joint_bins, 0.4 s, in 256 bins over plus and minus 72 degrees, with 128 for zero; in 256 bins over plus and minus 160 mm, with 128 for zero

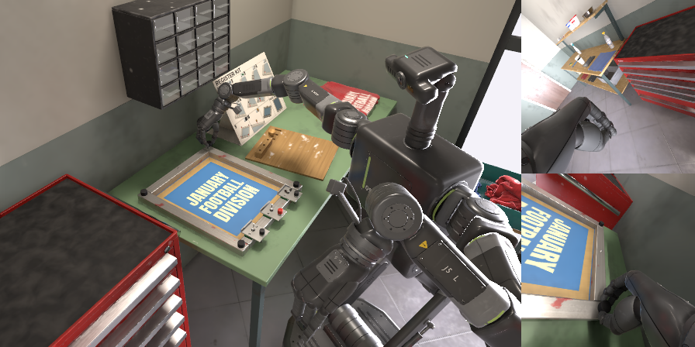R joints 93 99 -116 51 145 -53 -73, 262 -762 62, 0 0 -100, 100 6 0, 16, tips 15 29 124, 25 60 125, 5 60 125, -10 43 56, -22 41 51. L joints 105 49 -62 98 75 -100 44, 503 246 402, 0 0 -100, -100 0 0, 0, tips 13 -49 121, 21 -45 123, 5 -50 125, -12 -51 122, -28 -88 110. Torso joints 285. Base. Camera 780 520 975, -41 -67 -61, -87 49 5

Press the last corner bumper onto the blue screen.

128 124 122 123 136 129 123 3 128 128 128 128 128 128 127 127 128 128 128 128 127 129 128 128 128 128 128 128 128 128 2 128 128 128 128 128 128 128 128 128 128 128 128 128 128 128 128 128 128 128
